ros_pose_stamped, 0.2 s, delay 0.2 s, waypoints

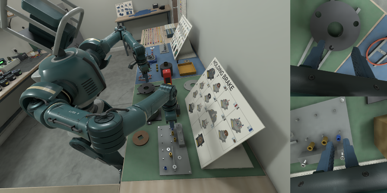R 477 -83 58, 0 1 -100, -11 99 1, 19. L 296 290 88, 0 0 -100, -44 90 0, 53. Base. Camera 526 -527 637, -24 73 -64, 97 14 -20
right_pose: {position: {x: 0.4767, y: -0.0828, z: 0.0579}, orientation: {x: -0.056, y: 0.998, z: 0.003, w: 0.002}}
right_gripper: {position: 0.0189}
left_pose: {position: {x: 0.2958, y: 0.2899, z: 0.0878}, orientation: {x: 0.228, y: -0.974, z: -0.001, w: 0.001}}
left_gripper: {position: 0.0529}
base: {forward: 0.0000, left: 0.0000, turn_left: 0.000}

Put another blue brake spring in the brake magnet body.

right_pose: {position: {x: 0.4767, y: -0.0828, z: 0.0319}, orientation: {x: -0.056, y: 0.998, z: -0.003, w: 0.003}}
left_pose: {position: {x: 0.2957, y: 0.2899, z: 0.0869}, orientation: {x: 0.228, y: -0.974, z: -0.001, w: 0.001}}
base: {forward: 0.0005, left: 0.0001, turn_left: 0.000}
